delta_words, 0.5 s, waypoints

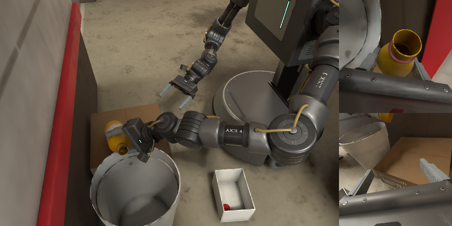R -6 736 782, -66 31 -69, -72 0 69, 110. L -186 634 476, -85 50 14, -46 -85 27, 70. Camera 1093, -1 72 69, 100 2 0

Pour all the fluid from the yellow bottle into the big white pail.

R right 0 tipaway 0 L left 5 down 17 tipaway 11 ccw 6 tipleft 3 close 10
